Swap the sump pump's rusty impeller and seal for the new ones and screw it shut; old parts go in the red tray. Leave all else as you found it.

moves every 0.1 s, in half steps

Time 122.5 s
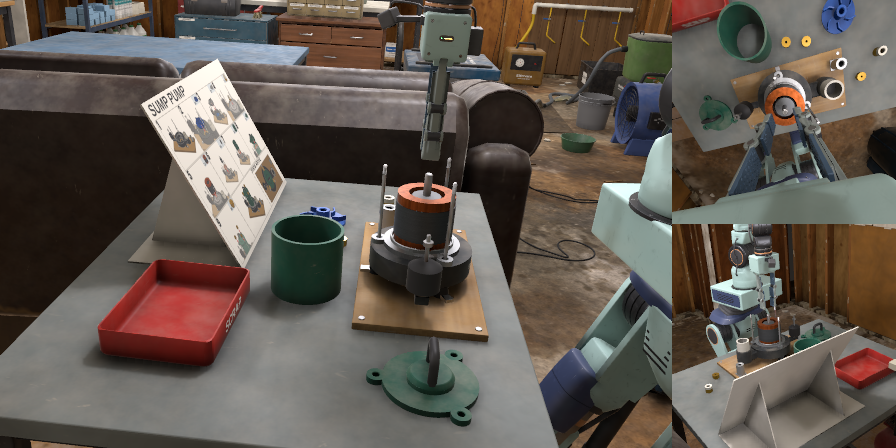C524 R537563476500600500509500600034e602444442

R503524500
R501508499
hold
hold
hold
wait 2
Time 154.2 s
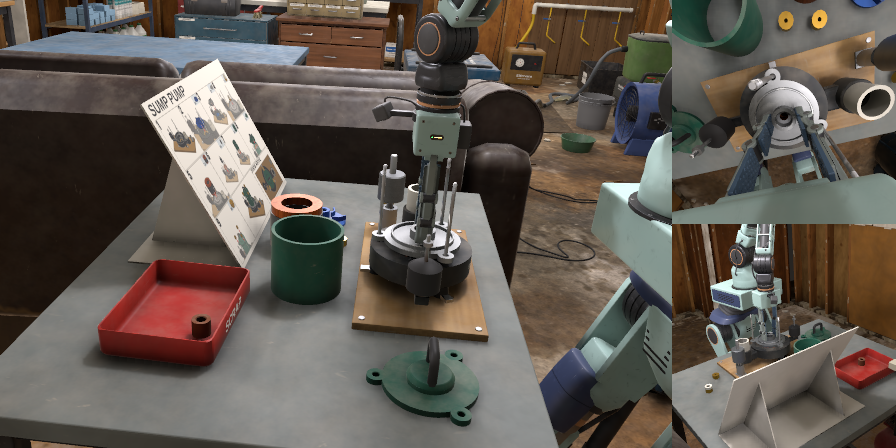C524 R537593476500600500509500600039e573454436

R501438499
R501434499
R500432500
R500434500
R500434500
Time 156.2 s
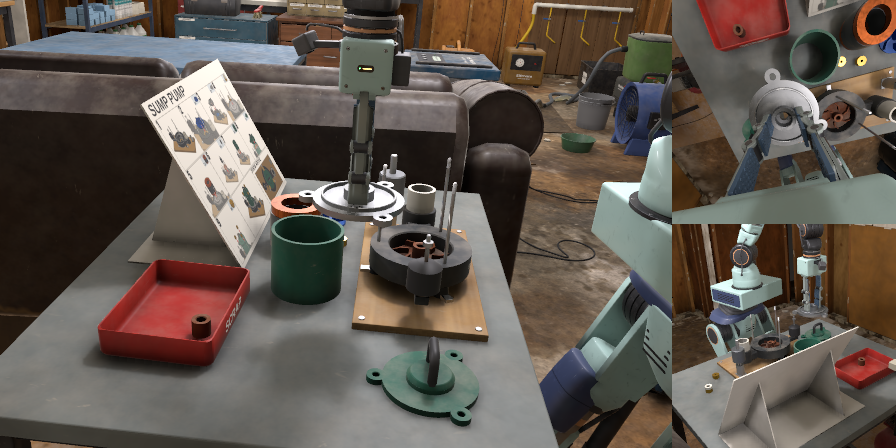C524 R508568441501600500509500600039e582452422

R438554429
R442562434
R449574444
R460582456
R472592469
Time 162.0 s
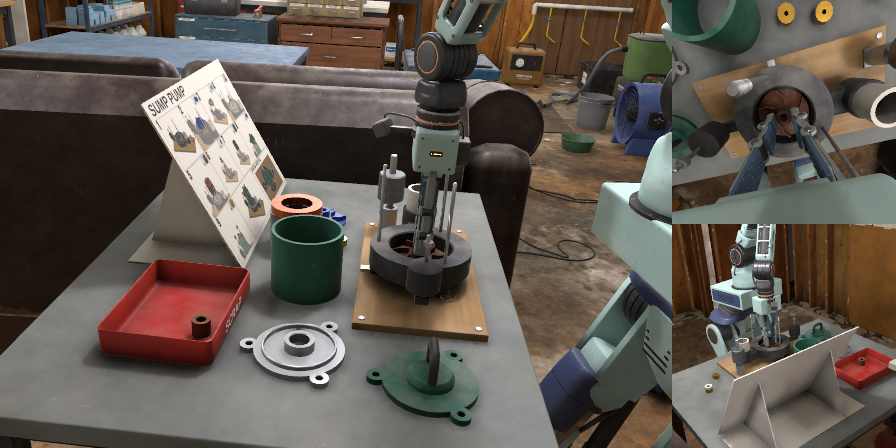C524 R538601476500600500509500600025e568457439

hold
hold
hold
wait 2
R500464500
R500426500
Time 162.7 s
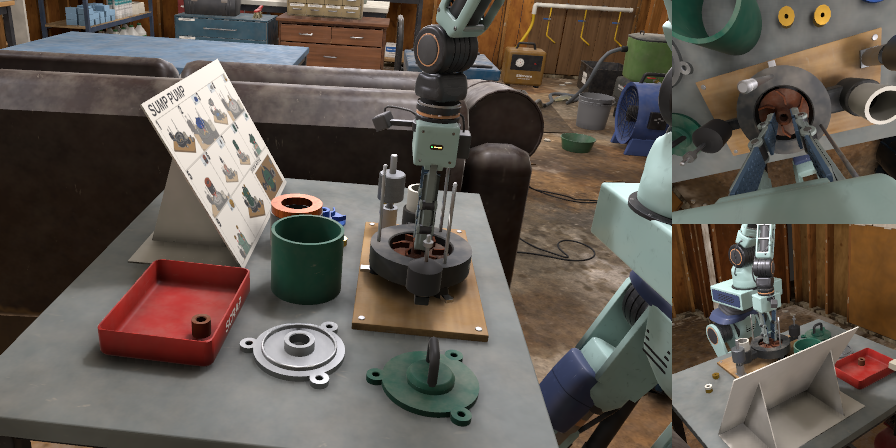C524 R538596476500600500509500600025e570455439

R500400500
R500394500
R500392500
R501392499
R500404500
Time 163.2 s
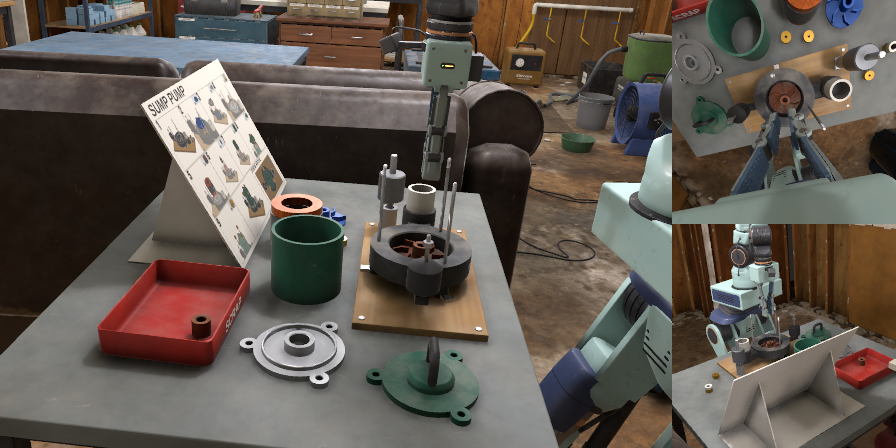C524 R537567476499600500509500600016e596445438

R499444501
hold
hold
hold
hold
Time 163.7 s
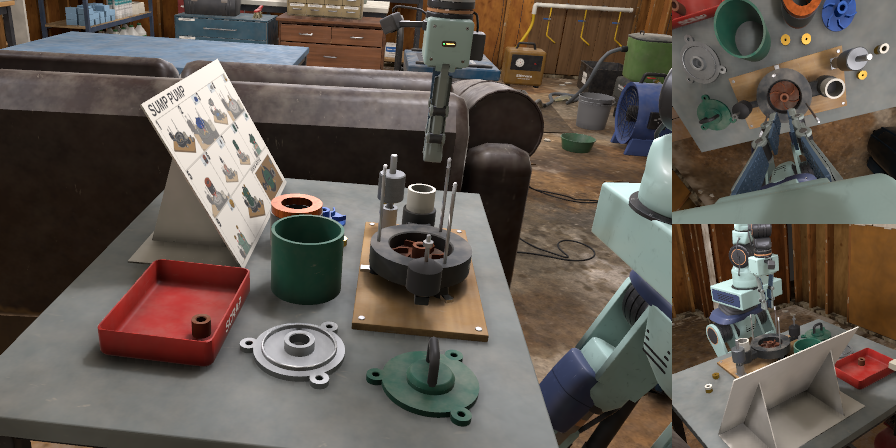C524 R537563476500600500509500600016e601444440

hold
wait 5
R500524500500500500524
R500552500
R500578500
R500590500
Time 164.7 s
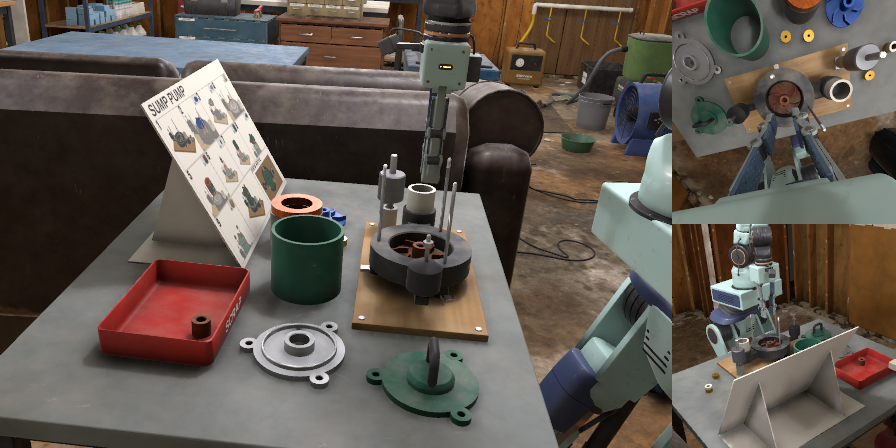C524 R537573476500600500509500600034e592446437

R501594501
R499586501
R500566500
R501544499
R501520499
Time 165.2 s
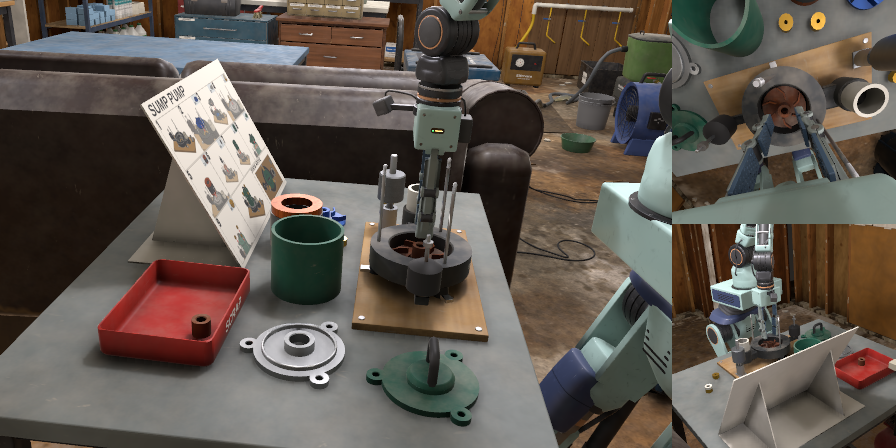C524 R538593476500600500509500600040e574453437

R500504500
hold
hold
hold
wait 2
R500514500
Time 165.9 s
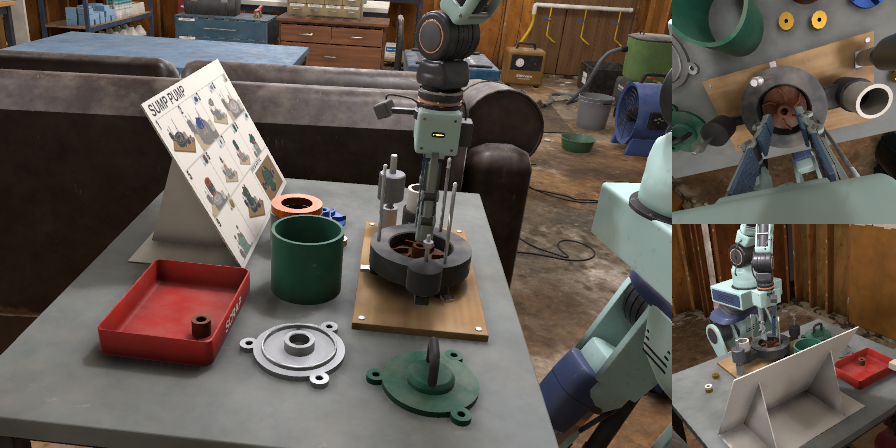C524 R538594476500600500509500600040e574453438

R499526501
R500528503
R500522503
R501516501
R500510500
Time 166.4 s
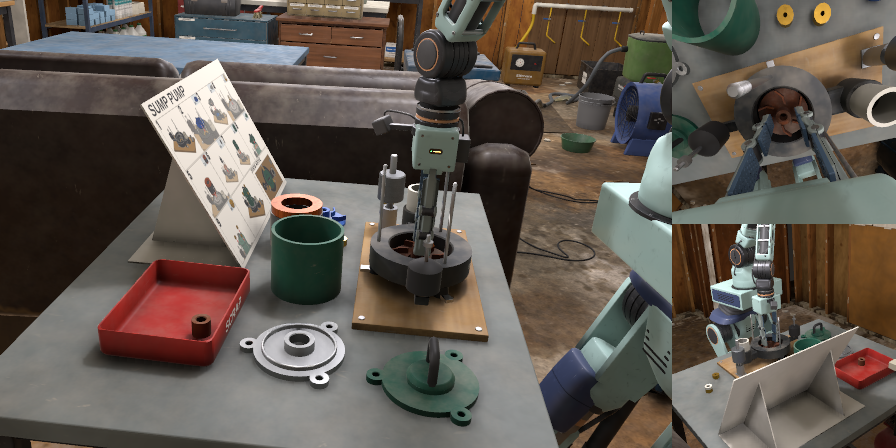C524 R538600476500600500509500600040e569456440

hold
R500502500
R500502500500500500476
hold
hold
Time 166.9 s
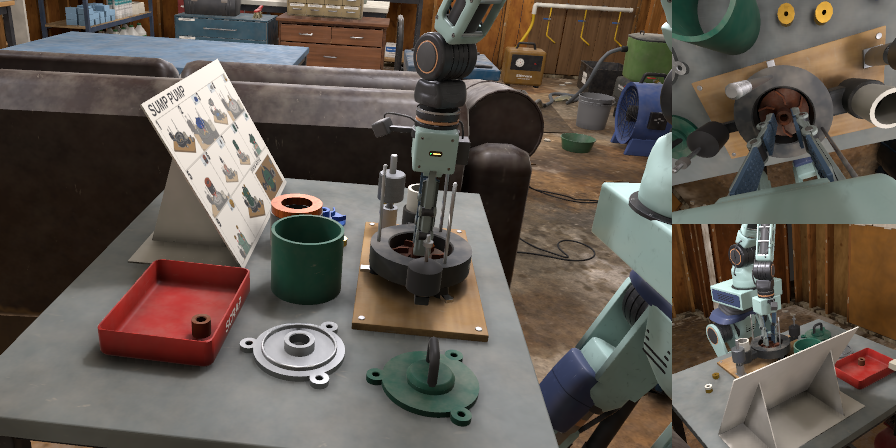C524 R538601476500600500509500600025e568457440

hold
hold
hold
hold
hold
R500464500
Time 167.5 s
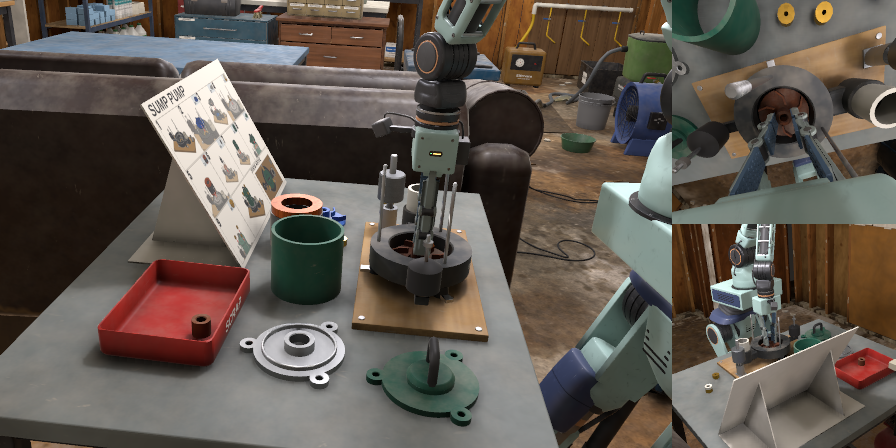C524 R538601476500600499509501600025e568457440

R500426500
R501400499
R500392500e590462483
R499388499
R500390497
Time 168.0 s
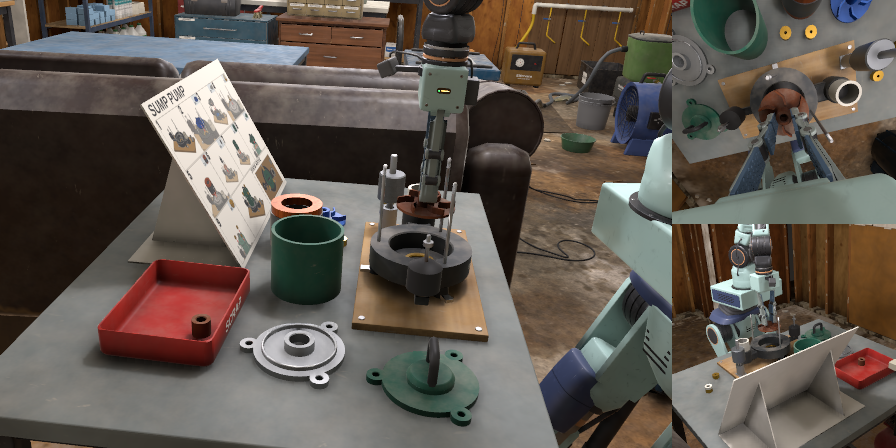C524 R538576476500600500509500600025e590447437

R500388500
R494392500
R478408493
R460426485
R437464479
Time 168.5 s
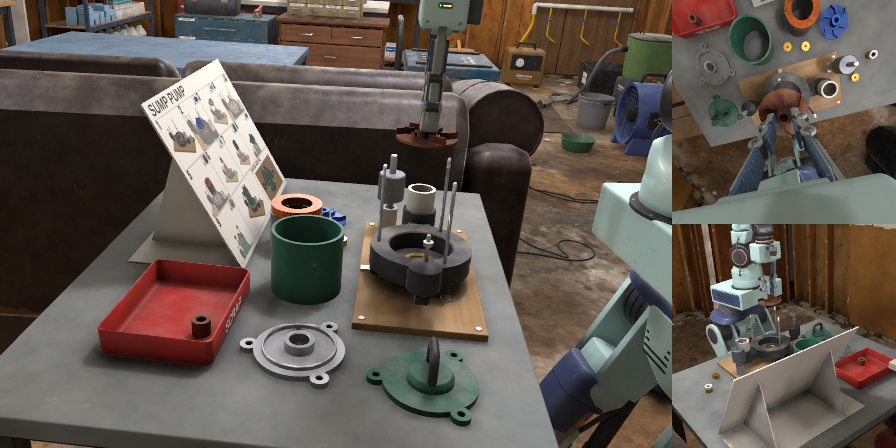C524 R533550475500600500509500600025e607443443

R418494472
R408526470
R405542470501500501500
R405552470
R405552470
